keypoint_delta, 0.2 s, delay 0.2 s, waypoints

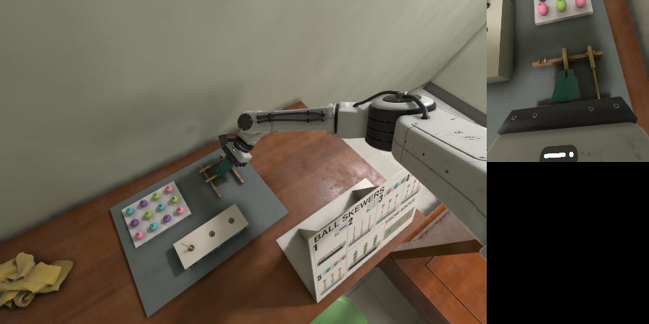R -80 627 322, -58 71 -40, -58 -2 82, 2. Base. Head -30 60. Camera 666, 0 87 50, 100 0 0

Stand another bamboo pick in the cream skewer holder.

R500448491504504503503496488 B500500500
